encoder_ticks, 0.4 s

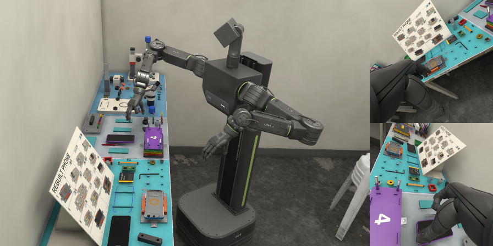R joints 111 67 -121 120 80 -38 37, 480 -195 164, -9 19 -98, 91 42 0, 59, tips 8 -7 104, 17 29 61, 3 101 103, -12 102 97, -16 28 52. L joints 126 101 -119 138 75 -66 26, 386 322 207, 0 0 -100, -97 26 0, 81, tips 13 10 103, 18 -89 104, 3 -90 105, -11 -90 102, -24 -88 86. Torso joints 689. Base. Camera 1209 1214 1016, -52 -71 -48, -83 56 7
3306,2806,676,3413,2962,1613,2467,59,8,-7,104,17,29,61,3,101,103,-12,102,97,-16,28,52,3485,3196,695,3618,2902,1302,2346,81,13,10,103,18,-89,104,3,-90,105,-11,-90,102,-24,-88,86,689,0,0,2048

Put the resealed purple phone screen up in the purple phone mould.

3156,2727,818,3051,3495,1432,1601,60,8,-7,103,17,29,60,3,101,103,-12,102,97,-16,29,52,3512,3199,673,3618,2903,1294,2344,81,13,10,103,18,-89,104,3,-90,105,-11,-90,102,-24,-88,86,688,0,0,2048
